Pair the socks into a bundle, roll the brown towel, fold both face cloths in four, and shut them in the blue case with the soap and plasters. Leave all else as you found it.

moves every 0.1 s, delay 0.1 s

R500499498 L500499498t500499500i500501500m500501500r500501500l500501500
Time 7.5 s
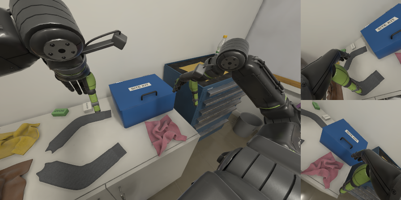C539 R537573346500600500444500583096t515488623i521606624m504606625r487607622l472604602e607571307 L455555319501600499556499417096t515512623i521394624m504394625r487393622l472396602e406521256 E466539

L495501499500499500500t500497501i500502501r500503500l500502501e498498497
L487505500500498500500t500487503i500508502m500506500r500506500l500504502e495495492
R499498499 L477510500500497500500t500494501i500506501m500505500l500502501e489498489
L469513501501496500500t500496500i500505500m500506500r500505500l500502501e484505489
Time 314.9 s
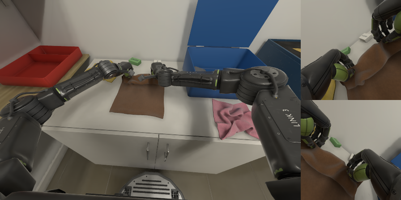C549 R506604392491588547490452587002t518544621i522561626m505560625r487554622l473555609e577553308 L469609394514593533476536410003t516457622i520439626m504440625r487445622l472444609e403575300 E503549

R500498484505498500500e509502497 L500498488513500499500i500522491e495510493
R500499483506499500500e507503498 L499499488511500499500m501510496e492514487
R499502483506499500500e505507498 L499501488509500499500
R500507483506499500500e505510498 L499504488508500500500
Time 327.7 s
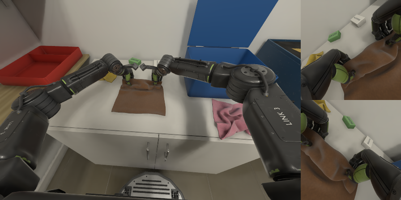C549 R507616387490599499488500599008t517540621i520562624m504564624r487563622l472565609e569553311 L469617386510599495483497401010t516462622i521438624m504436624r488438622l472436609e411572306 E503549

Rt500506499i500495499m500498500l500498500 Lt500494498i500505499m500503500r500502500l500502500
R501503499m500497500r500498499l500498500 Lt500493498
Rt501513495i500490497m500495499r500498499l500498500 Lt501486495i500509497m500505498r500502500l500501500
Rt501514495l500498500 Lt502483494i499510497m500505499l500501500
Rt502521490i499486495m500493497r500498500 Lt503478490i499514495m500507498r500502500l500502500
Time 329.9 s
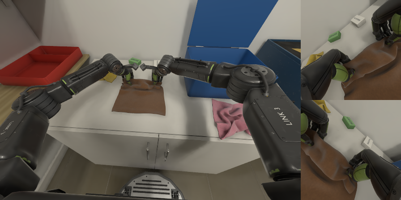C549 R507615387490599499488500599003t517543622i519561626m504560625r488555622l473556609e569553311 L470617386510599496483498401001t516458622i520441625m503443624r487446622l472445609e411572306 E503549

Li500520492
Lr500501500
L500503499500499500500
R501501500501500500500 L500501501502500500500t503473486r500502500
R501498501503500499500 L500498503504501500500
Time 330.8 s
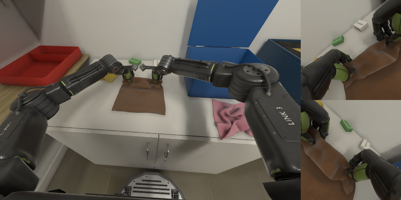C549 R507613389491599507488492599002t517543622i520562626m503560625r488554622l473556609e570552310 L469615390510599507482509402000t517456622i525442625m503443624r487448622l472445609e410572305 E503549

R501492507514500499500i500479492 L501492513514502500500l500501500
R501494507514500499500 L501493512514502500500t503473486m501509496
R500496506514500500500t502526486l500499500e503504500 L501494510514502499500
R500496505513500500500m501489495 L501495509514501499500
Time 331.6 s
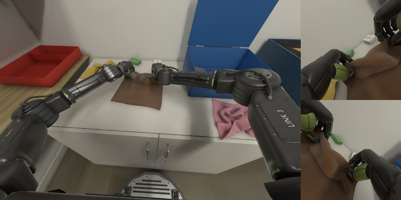C549 R508608396493588546487453587002t518544622i522562626m503560625r488553622l473555609e574555309 L470610400512588545478547415000t518456622i528443626m504444625r487449622l472446609e407579301 E503549

R500499498513500499500 L501499499513500499500m501510495r500501500
R500500496513500499500e503514497 L500500496513500499500t502473485i493521491l500501500
R500500494513500500500e501514498 L500500494513500499500
R500500493511500500500 L500500494511500500500i499523490
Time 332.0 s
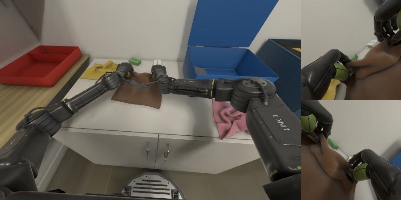C549 R508608396494578562486438577001t519545621i523562626m503560625r488553622l473555609e576562308 L469610400514578561478563425000t515454622i519440626m504444625r487450622l473448609e407588296 E503549

R500501494508500500500 L500501495508500500500
R500499496505500500500 L501499496505500500500
L500499497503499500500i491520491m500510495
R501499499501500500500 Li489518492
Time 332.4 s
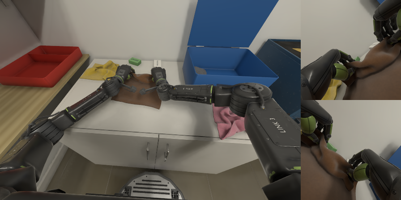C549 R507609395495571570486430570001t519545621i523562626m503560625r488553622l473555609e577566307 L469610399514571569478570432000t518454622i530444626m504444625r487450622l473448609e407595292 E503549

L501499500500500500500i491519492
Li496522491
hold
L500498499
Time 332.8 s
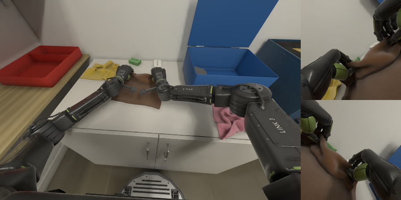C549 R507609395495571570486430570001t519545621i523562626m503560625r488553622l473555609e577567307 L469610399514571569478570432000t516454622i524441627m503444625r487450622l473448609e408596291 E503549

hold
Lr500501500
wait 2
R500497497501500500500 L501498497501501500500
R499495494502501500500 L500498495502502500500
R499493491503502500500 L500497494502502500500
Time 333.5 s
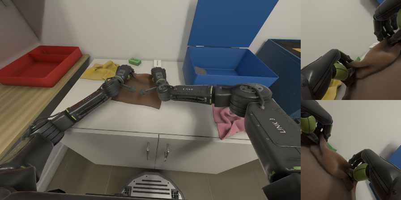C549 R507608394495571571486429570001t519545621i523562626m503560625r488553622l473555609e577567307 L469610399514571569478571433000t517454622i526442627m503444625r487451622l473448609e407596291 E503549

R498493489503502500500 L500497493502502500500
R498494488502503500500 L499498492502503500500e493500495
R498496487501503500500 L498499492502503500500e492498495
R497498486500503500500 L499500491501503500500e493498496
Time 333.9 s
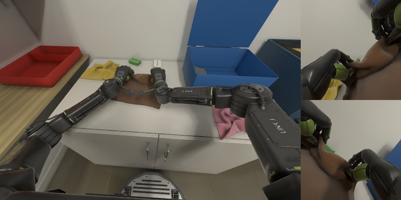C549 R507606391497568573489427568001t519545621i523562626m503560625r488553622l473555609e577567307 L469609396517569571476573436000t517454622i526442627m503444625r487451622l473448609e405597289 E503549

R498500486500503500500 L499501491499503500500e493498496
R498502485499503500500 L499502491499503500500e493498496
R498502486498503500500 L500502492499503500500e493496497
R499504488497502500500 L499503493497502501500e494494499
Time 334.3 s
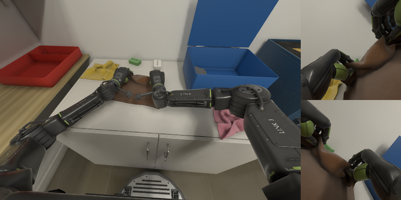C549 R506606385501569573491428568001t519545621i523562626m503560625r488553622l473555609e577568307 L469610393520568570473573437000t517454622i526442627m503444625r487451622l473448609e402596287 E503549

R499506490497502501500 L499503494496502501500e494492501
R500507492496502501500 L500504495495502501500
R500507493494501501500 L500504496495501501500
R500505495495500501500e499498501 L501502497495501501500
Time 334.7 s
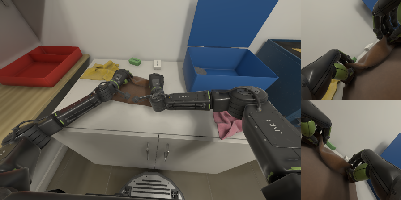C549 R505609380502572569494431572001t519545621i523562626m503560625r488553622l473555609e576569307 L468613390521572566471569434000t517454622i526442627m503444625r487451622l473448609e399593287 E503549

R501504497497500501500 L501502497496501501500
R501502498498500500500 L500500498
R501500499
hold
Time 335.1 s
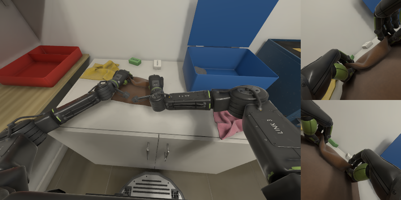C549 R505612379502576565495435576001t519545621i523562626m503560625r488553622l473555609e576569307 L468614389521576561469565430000t517454622i526442627m503444625r487451622l473448609e398589288 E503549

hold
Rt500523489i497479492m502490496 L501498499499500500500
R501499499498501501500t500520491i497481493m502491497 L501498499498500500500t501482491i495517493m501507497r500497500l500498500
R501498499496501501500t499514494i497484494m501493497r500501500l500501500 L501498499497500501500t499498499i496508497m501501499r500493500l500495500
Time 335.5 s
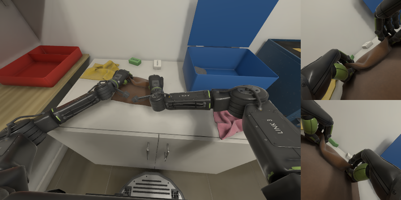C549 R505612379502577564495436577001t519545622i523563626m504560626r488553622l473555609e576568307 L468613389521577561470564430000t517454622i526442627m503444625r487451622l473448609e397589288 E503549

R501498498495500501500t497499500i498492498m500498499r500506500l499506500 L501498498495500501500t498511502i496499499m501496500r501494499l499491500
R501498498494500501500t497489502i499498499m500501499r500508500l500506500 L501497498494500501500t498514503i496497499m500494500r500490500l500491500
R501498498493500501500t497486503i499500499m500504500r500508500l499509500 L501497498492500502500t499514503i497497499m500495500
R501497498491500502500t497486502i499502499m500505500r500506500l500507500 L501497497491500502500t500511501i499495499m500494500r500492500l500494500
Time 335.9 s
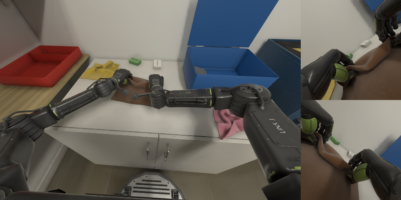C549 R505612378501582558496443582008t517537623i521562626m504560625r488560622l473561609e576567307 L468613389520581554469558425010t515465624i521440626m504440625r487441621l472439609e397585290 E503549

R501497497490500502500t498489501i499504499m500505500r500505500l500506500 L500496497490500502500t500505500i500496500r500495500l500495500
R501496497489500502500t499495500i500504500m500504500r500505500l500504500e503487501 L501495496488500503500t500503499i500495500m500496500r500495500l500494500
R501496497487500502500t500498499i500505500m500504500r500505500l500504500e500486502 L501494496486500503500t500503499i500495500m500496500r500495500l500494500
R501495497486500502500t500499499m500504500r500504500l500504500 L501495496486500503500t500503500i500496500m500496500r500496500
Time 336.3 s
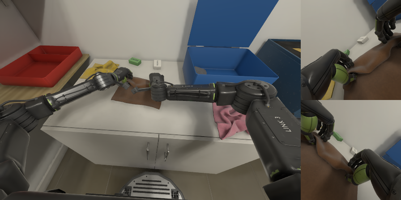C549 R505611377498590544498456590026t515525625i521566625m504566625r488566622l472569609e577564307 L468613387517590540467544416023t515473624i521434625m504434625r487434622l472432609e396576294 E503549

R501496496485500503500t500497500i500505500m500505500r500505500l500505500 L500496495486500503500t500505500i500495500m500495500r500495500l500495500e505477511
R501496496486500503500t500496500l500504500 L500497494486500503500t500504500i500496500m500496500r500496500e506480510
R501498496487500502500t500494500i500506500m500505500r500505500l500505500 L500498494486500503500t500505500i500495500m500495500r500495500l500495500e507484509
R500499495487500502500m500504500r500504500l500504500 L500499493486500502500t500505500i500496500m500496500r500496500l500496500
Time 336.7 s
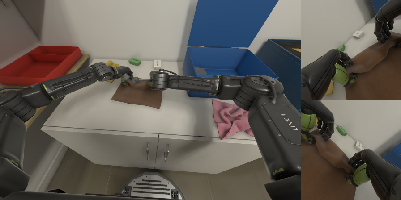C549 R504611375494597524499476597034t515522624i521571625m504572625r488572622l472574609e578560308 L467612385513597521466524409034t515478624i521428625m504428625r487428622l472426609e398567299 E503549

R500499495487501502500t500495500i500505500m500505500r500505500l500505500 L501499492487501502500t500505500i500495500m500495500r500495500l500495500
R500501494489500502500 L500501492489501502500t500504500
R500503494491500502500t500497500i500503500m500503500r500503500l500503500 L500503492490500502500t500503500i500497500m500497500r500497500l500497500
R501504495493500502500 L501503493493500502500
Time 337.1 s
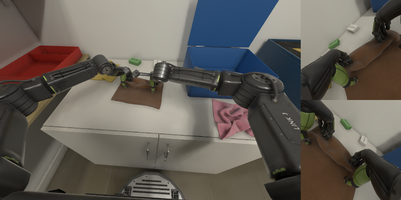C549 R504611372491599506499494600045t515517624i521577625m504577626r488577622l473580609e577558308 L467613381511599503465506407045t515483624i521423625m504423625r487423622l472421609e401562301 E503549

R501504496495500501500 L501503495495500501500
hold
hold
hold
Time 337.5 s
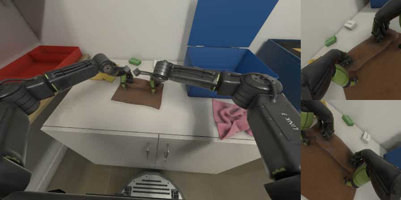C549 R504613371490600500500500600048t514516624i521578625m504579626r488579622l473581609e576559308 L467614379510599496465500406047t515484624i521422625m504422625r487422622l472419610e402562302 E503549

L501499499
hold
R501496499 L501496499
R501491499m501499499 L501490499
R501486500 L500485499
R501483501 L500483500
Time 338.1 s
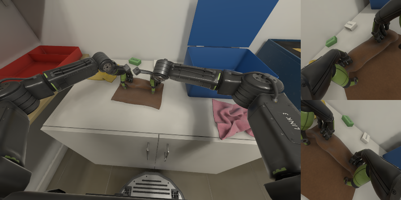C549 R504611371490600500500500600048t514516624i521578625m504578625r488579622l473581609e576558308 L467612379510599496465500406047t515484624i521422625m504422625r487422622l472419610e402562302 E503549

R502484506500501500500i500499500 L502484506m500501500
R503488514m499500501 L504487514500501500500
R503492520500501500500t501503500r500498500l500499500 L505492520t500499500i500501500m500501500r500501500l500501500
R504496523500502500500t501508499i500497500m500499500r500499500 L504496524500502501500
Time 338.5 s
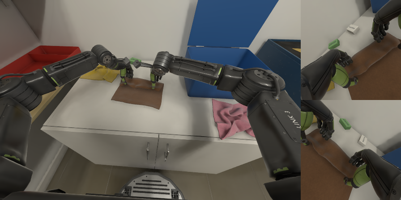C549 R504605375490600500500500600047t515516624i521578625m504578625r488579622l473581609e575555309 L468606384510599496464500407047t515484624i521422625m504422625r487422622l472419610e404559304 E503549

R504498522t500502500i500499500m500499500l500499500 L504499523t501497500m500501500
R504501519499501500500t500498500m500499500l500499500e486498503 L504500519499501500500t501493500i500503500m500502500r500501500
R503502514 L504501514t501500500i500501500m500501500e519498509
R503501510 L503502510t500502500
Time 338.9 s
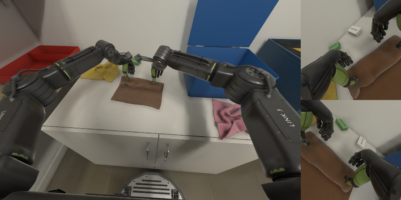C549 R506605384490600498502502600043t515518624i521576625m504577625r488578622l473579609e570554310 L469606393509599494462498407041t515480624i521424625m504424625r487423622l472420609e413559309 E503549

R502500506500501501500 L501500506
L501501502
R500499499500500500500 L500499500500500500500
hold
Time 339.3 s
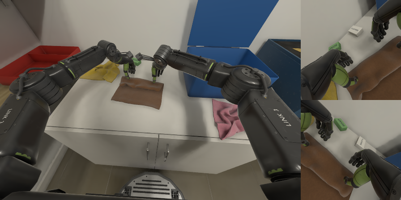C549 R506606387489599498503502600045t515517624i521577625m504577625r488578622l473579609e567555310 L469608396509599494462498407044t515483624i521424625m504424625r487423622l472420609e417559311 E503549

L501498498
R501500499t500502500i500499500m500499500r500499500l500499500 L501500499t500499500i500501500r500501500l500502500
R501503499t500507500i500496500m500498500 L500503499
R501507498501500500500t500503500i500499500m500499500r500497500l500498500 L500506499t500497500m500501500r500502500l501503500
R501511497t501509499i500495499m500497499 L500509499t500492499i500504500m500503500
